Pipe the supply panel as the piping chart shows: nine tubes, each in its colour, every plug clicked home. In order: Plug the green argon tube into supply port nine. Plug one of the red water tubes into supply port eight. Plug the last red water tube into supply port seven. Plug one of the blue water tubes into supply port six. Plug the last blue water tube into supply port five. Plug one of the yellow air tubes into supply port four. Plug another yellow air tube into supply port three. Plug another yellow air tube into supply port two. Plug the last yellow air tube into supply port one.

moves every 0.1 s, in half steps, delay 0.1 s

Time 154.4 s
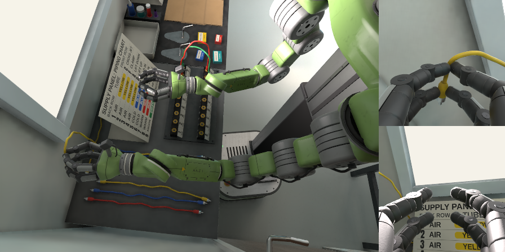C567 R462670360401490493492510599022t519481647i518519647m482519647r482481647e592695397 L418658289400503506506542591000t519517645i518503643m482491644r482512646e549693290

hold
hold
hold
hold
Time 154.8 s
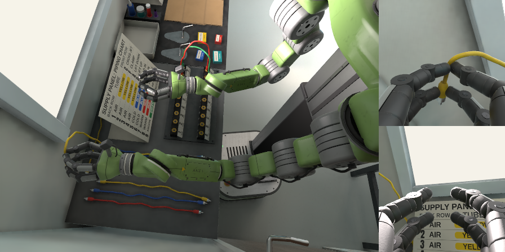C567 R462670360401490493492510599022t519481647i518519647m482519647r482481647e592695397 L418658289400503506506542591000t519517645i518503643m482491644r482512646e549693290

hold
Lt499467481
hold
hold
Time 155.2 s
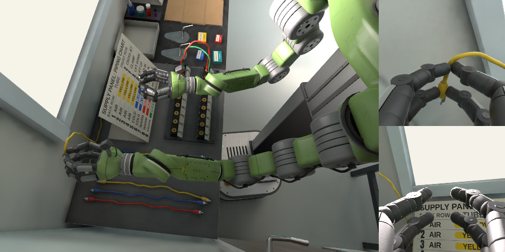C567 R462670360401490493492510599022t519481647i518519647m482519647r482481647e592695397 L418658289400503506506542591000t519517646i518503643m482491644r482512646e549693290

hold
hold
hold
hold
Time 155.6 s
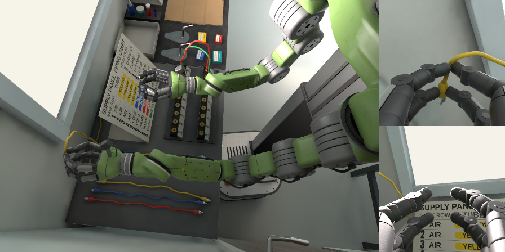C567 R462670360401490493492510599022t519481647i518519647m482519647r482481647e592695397 L418658289400503506506542591000t519518646i518503643m482491644r482512646e549693290

hold
hold
hold
Lt500466480
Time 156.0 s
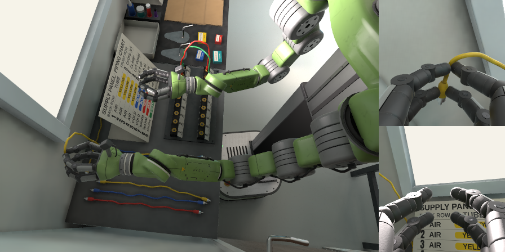C567 R462670360401490493492510599022t519481647i518519647m482519647r482481647e592695397 L418658289400503506506542591000t519518646i518503643m482491644r482512646e549693290

hold
hold
hold
hold
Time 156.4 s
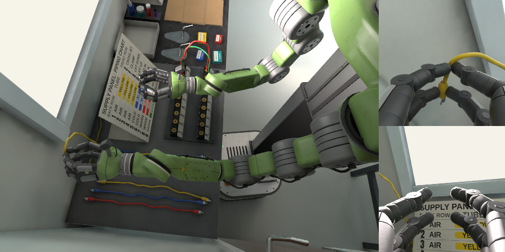C567 R462670360401490493492510599022t519481647i518519647m482519647r482481647e592695397 L418658289400503506506542591000t519518646i518503643m482491644r482512646e549693290

hold
hold
hold
hold
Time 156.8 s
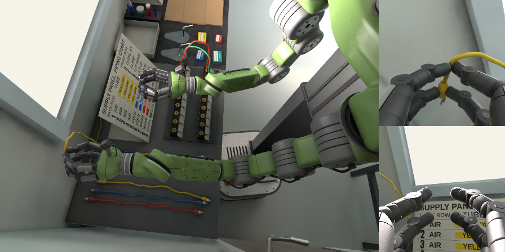C567 R462670360401490493492510599022t519481647i518519647m482519647r482481647e592695397 L418658289400503506506542591000t519518646i518503643m482491644r482512646e549693290

hold
hold
hold
hold
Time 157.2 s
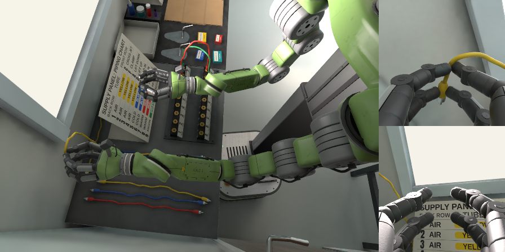C567 R462670360401490493492510599022t519481647i518519647m482519647r482481647e592695397 L418658289400503506506542591000t519519646i518503642m482491644r482512646e549693290

Li500536468
hold
hold
hold
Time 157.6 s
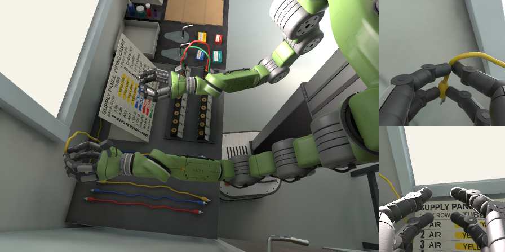C567 R462670360401490493492510599022t519481647i518519647m482519647r482481647e592695397 L418658289400503506506542591000t519519646i518504642m482491644r482512646e549693290

hold
hold
hold
hold
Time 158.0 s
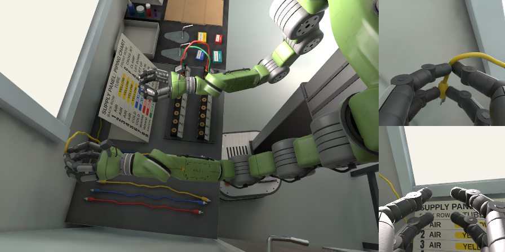C567 R462670360401490493492510599022t519481647i518519647m482519647r482481647e592695397 L418658289400503506506542591000t519519646i518504642m482491644r482512646e549693290

hold
hold
hold
hold
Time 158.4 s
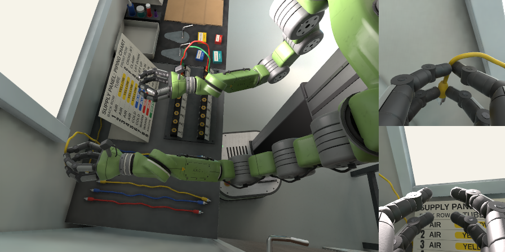C567 R462670360401490493492510599022t519481647i518519647m482519647r482481647e592695397 L418658289400503506506542591000t519519646i518504642m482491644r482512646e549693290

hold
hold
hold
hold
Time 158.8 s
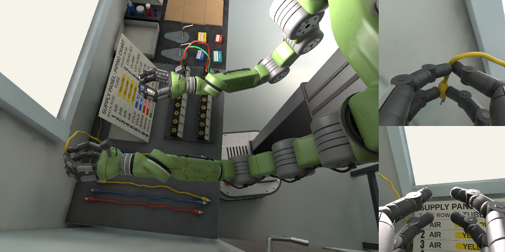C567 R462670360401490493492510599022t519481647i518519647m482519647r482481647e592695397 L418658289400503506506542591000t519518646i518504642m482491644r482512646e549693290

hold
hold
hold
hold
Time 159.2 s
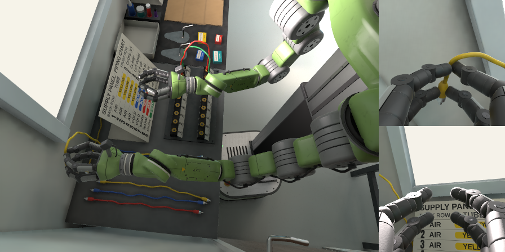C567 R462670360401490493492510599022t519481647i518519647m482519647r482481647e592695397 L418658289400503506506542591000t519518646i518504642m482491644r482512646e549693290

hold
hold
hold
hold
